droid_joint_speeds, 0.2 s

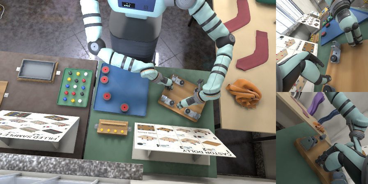R joints 70 4 -72 72 64 -38 14, 423 245 26, 6 26 -96, 21 94 27, 0, tips 11 41 101, 21 38 104, 2 42 104. L joints 41 63 -29 84 115 -75 -26, 536 324 67, -1 0 -100, -50 87 1, 18, tips 13 -17 105, 12 -61 105, 5 -36 62. Torso joints 208. Base. Camera 841 56 1065, -33 2 -94, -13 99 6

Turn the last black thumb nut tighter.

[0.00, 0.00, 0.00, 0.00, 0.00, 0.00, 0.00, 1.00, 0.000, 0.000, 0.000, 0.000, 0.000, 0.000, -0.003, 0.005, 0.000, -0.24, 0.22, -0.01, 0.42, -0.82, 0.76, 1.13, 0.77, 0.000, 0.000, 0.000, 0.000, 0.000, 0.000, 0.000, 0.000, 0.000, 0.000, 0.000, 0.000, 0.00]
